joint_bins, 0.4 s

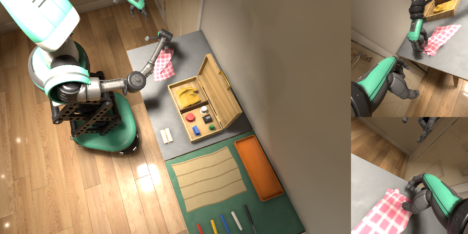R joints 75 4 -68 57 80 -62 -37, 571 113 66, 1 -1 -100, 18 98 -1, 44, tips 14 18 125, 24 76 126, 6 76 125, -10 40 66, -21 39 59. L joints 73 82 -66 114 90 -54 -6, 490 292 157, 0 0 -100, -82 58 0, 47, tips 15 -4 124, 15 -89 126, 6 -43 74, -10 -40 66, -22 -39 59. Torso joints 230. Base. Camera 311 -826 1230, 13 35 -93, 94 -34 0

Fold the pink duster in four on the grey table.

126 127 128 125 128 130 125 116 128 128 128 128 128 128 128 128 128 128 128 128 128 128 128 128 128 128 128 128 128 128 126 128 128 128 128 128 128 128 128 128 128 128 128 128 128 128 128 128 128 128
